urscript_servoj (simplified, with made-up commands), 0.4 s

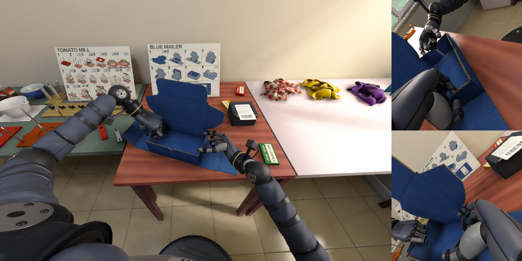R joints 16 17 -39 111 40 -33 75, 483 91 79, -3 99 -16, 100 1 -10, 53, tips 15 0 124, 15 93 125, 6 44 74, -10 40 66, -21 39 60. L joints 37 58 -31 95 100 -86 -70, 476 309 35, 5 0 -100, 3 100 0, 0, tips 17 -36 106, 19 -50 108, 6 -45 63, -10 -42 56, -22 -41 51. Torso joints 611. Base. Camera 125 22 523, 66 19 -73, 28 -96 0
right: servoj([0.2770, 0.2993, -0.6799, 1.9435, 0.6938, -0.5837, 1.3090])
right: rq_move(115)
right: set_thumb([0.015, 0.000, 0.124])
right: set_index([0.015, 0.093, 0.125])
right: set_middle([0.006, 0.044, 0.074])
right: set_ring([-0.010, 0.040, 0.066])
right: set_little([-0.021, 0.039, 0.060])
left: servoj([0.6388, 1.0196, -0.5338, 1.6525, 1.7389, -1.5050, -1.2269])
left: rq_move(255)
left: set_thumb([0.017, -0.036, 0.106])
left: set_index([0.019, -0.050, 0.108])
left: set_middle([0.006, -0.045, 0.063])
left: set_ring([-0.010, -0.042, 0.056])
left: set_little([-0.022, -0.041, 0.051])
set_torso([0.611])
set_base([0.000, 0.000, 0.0000])

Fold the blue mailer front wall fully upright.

right: servoj([0.2752, 0.3161, -0.6994, 1.9136, 0.7077, -0.5263, 1.2668])
right: rq_move(107)
right: set_index([0.008, 0.098, 0.124])
left: servoj([0.6425, 1.0116, -0.5399, 1.6403, 1.7302, -1.5061, -1.2313])
left: set_thumb([0.020, -0.053, 0.097])
left: set_index([0.023, -0.035, 0.096])
left: set_ring([-0.011, -0.042, 0.056])
left: set_little([-0.021, -0.040, 0.051])
set_base([0.000, 0.000, -0.0002])
